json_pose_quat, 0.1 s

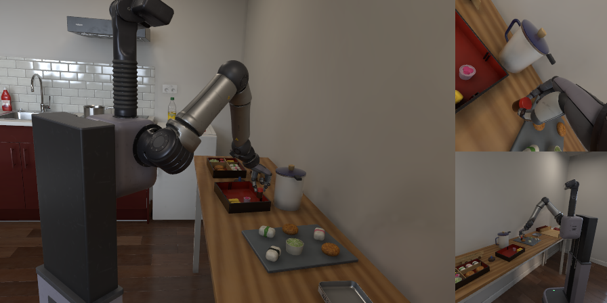R 509 -201 128, 0 -1 -100, 82 -57 1, 11, tips 12 22 104, 13 55 106, 6 36 58, -8 34 52. Base. Camera -506 -752 557, 79 56 -25, 59 -81 7
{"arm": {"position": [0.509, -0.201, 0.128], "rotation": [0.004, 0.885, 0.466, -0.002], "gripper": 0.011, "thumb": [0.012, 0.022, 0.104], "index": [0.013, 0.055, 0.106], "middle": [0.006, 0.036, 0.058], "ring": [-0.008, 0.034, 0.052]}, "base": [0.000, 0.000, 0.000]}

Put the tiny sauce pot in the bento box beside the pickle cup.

{"arm": {"position": [0.542, -0.151, 0.116], "rotation": [0.003, 0.873, 0.489, 0.000], "gripper": 0.000, "thumb": [0.013, 0.027, 0.103], "index": [0.014, 0.051, 0.105], "ring": [-0.008, 0.034, 0.053]}}
